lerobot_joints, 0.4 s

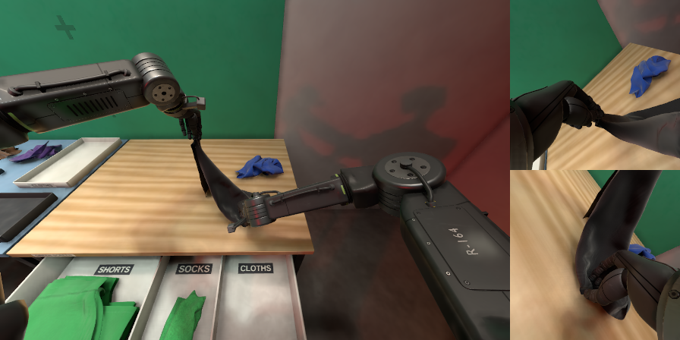R joints 93 12 -117 104 44 -55 88, 479 73 163, 1 0 -100, 89 46 1, 14, tips 13 26 105, 17 53 106, 3 53 105, -10 54 102, -23 54 92. L joints 124 49 -109 99 83 -70 55, 578 220 433, 0 0 -100, -100 -5 0, 0, tips 12 -41 103, 18 -40 105, 2 -41 106, -11 -38 103, -24 -40 92. Torso joints 637. Base. Head 5 40. Camera 138 9 687, 76 6 -64, 9 -100 0
{"right_j1.pos": 92.8, "right_j2.pos": 11.5, "right_j3.pos": -116.6, "right_j4.pos": 103.6, "right_j5.pos": 43.6, "right_j6.pos": -54.9, "right_j7.pos": 87.6, "right_grip.pos": 18, "right_thumb_x.pos": 12.8, "right_thumb_y.pos": 25.7, "right_thumb_z.pos": 104.6, "right_index_x.pos": 17.5, "right_index_y.pos": 52.7, "right_index_z.pos": 105.8, "right_middle_x.pos": 3.3, "right_middle_y.pos": 52.6, "right_middle_z.pos": 105.2, "right_ring_x.pos": -10.1, "right_ring_y.pos": 54.1, "right_ring_z.pos": 101.8, "right_little_x.pos": -23.0, "right_little_y.pos": 53.6, "right_little_z.pos": 91.6, "left_j1.pos": 123.6, "left_j2.pos": 48.7, "left_j3.pos": -109.2, "left_j4.pos": 99.3, "left_j5.pos": 82.6, "left_j6.pos": -70.2, "left_j7.pos": 54.9, "left_grip.pos": 0, "left_thumb_x.pos": 11.7, "left_thumb_y.pos": -41.3, "left_thumb_z.pos": 103.0, "left_index_x.pos": 18.1, "left_index_y.pos": -39.5, "left_index_z.pos": 104.6, "left_middle_x.pos": 1.7, "left_middle_y.pos": -41.0, "left_middle_z.pos": 105.9, "left_ring_x.pos": -10.7, "left_ring_y.pos": -38.4, "left_ring_z.pos": 102.6, "left_little_x.pos": -23.6, "left_little_y.pos": -39.7, "left_little_z.pos": 92.0, "t1.pos": 637.3, "forward.pos": 0.0, "left.pos": 0.0, "turn_left.pos": 0.0, "pan.pos": 4.9, "tilt.pos": 40.0}

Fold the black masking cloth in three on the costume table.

{"right_j1.pos": 92.6, "right_j2.pos": 11.4, "right_j3.pos": -116.8, "right_j4.pos": 103.3, "right_j5.pos": 44.0, "right_j6.pos": -54.7, "right_j7.pos": 87.5, "right_grip.pos": 0, "right_thumb_x.pos": 12.9, "right_thumb_y.pos": 33.4, "right_thumb_z.pos": 104.7, "right_index_x.pos": 17.5, "right_index_y.pos": 47.5, "right_index_z.pos": 105.1, "right_middle_x.pos": 3.3, "right_middle_y.pos": 44.7, "right_middle_z.pos": 105.3, "right_ring_x.pos": -10.1, "right_ring_y.pos": 47.6, "right_ring_z.pos": 101.8, "right_little_x.pos": -23.2, "right_little_y.pos": 45.8, "right_little_z.pos": 91.6, "left_j1.pos": 123.6, "left_j2.pos": 48.7, "left_j3.pos": -109.1, "left_j4.pos": 99.1, "left_j5.pos": 82.7, "left_j6.pos": -70.2, "left_j7.pos": 54.8, "left_grip.pos": 0, "left_thumb_x.pos": 19.2, "left_thumb_y.pos": -75.1, "left_thumb_z.pos": 79.0, "left_index_x.pos": 15.2, "left_index_y.pos": -19.3, "left_index_z.pos": 92.8, "left_middle_x.pos": 5.2, "left_middle_y.pos": -27.8, "left_middle_z.pos": 97.9, "left_ring_x.pos": -10.6, "left_ring_y.pos": -39.1, "left_ring_z.pos": 102.5, "left_little_x.pos": -23.5, "left_little_y.pos": -39.7, "left_little_z.pos": 92.0, "t1.pos": 637.0, "forward.pos": -0.2, "left.pos": 0.0, "turn_left.pos": 0.0, "pan.pos": 4.9, "tilt.pos": 40.0}
